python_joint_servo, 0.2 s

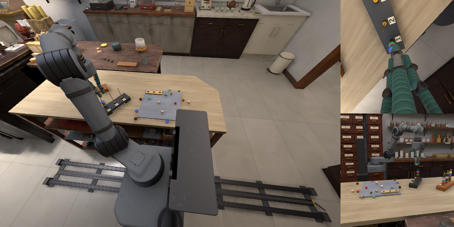R joints 25 28 20 78 -30 97 17, 422 -365 176, 0 -1 -100, -99 17 0, 20. Torso joints 677. Camera -52 96 661, 6 -59 -81, -100 -10 0
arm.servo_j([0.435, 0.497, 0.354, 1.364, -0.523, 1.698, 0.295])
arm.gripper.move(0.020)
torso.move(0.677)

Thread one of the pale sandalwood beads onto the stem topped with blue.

arm.servo_j([0.430, 0.463, 0.385, 1.297, -0.536, 1.741, 0.313])
arm.gripper.move(0.011)
